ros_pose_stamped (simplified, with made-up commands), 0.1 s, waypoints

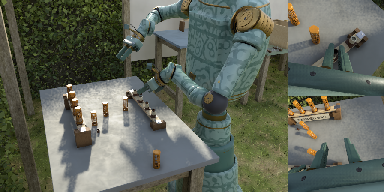R 429 -259 222, 74 18 -65, 22 -97 -2, 38. L 370 -102 89, 56 -56 -62, -70 -71 0, 11. Base. Camera 740 1079 661, -28 -86 -44, -95 31 0
right_pose: {position: {x: 0.4288, y: -0.2588, z: 0.2219}, orientation: {x: -0.902, y: -0.098, z: -0.418, w: 0.054}}
right_gripper: {position: 0.0382}
left_pose: {position: {x: 0.3701, y: -0.1016, z: 0.0891}, orientation: {x: 0.832, y: -0.342, z: 0.404, w: 0.168}}
left_gripper: {position: 0.0111}
base: {forward: 0.0000, left: 0.0000, turn_left: 0.000}

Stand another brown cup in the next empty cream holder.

right_pose: {position: {x: 0.4294, y: -0.2588, z: 0.2223}, orientation: {x: -0.903, y: -0.093, z: -0.417, w: 0.053}}
left_pose: {position: {x: 0.3706, y: -0.1000, z: 0.0885}, orientation: {x: 0.831, y: -0.343, z: 0.403, w: 0.169}}
left_gripper: {position: 0.0091}
base: {forward: 0.0001, left: -0.0007, turn_left: 0.000}
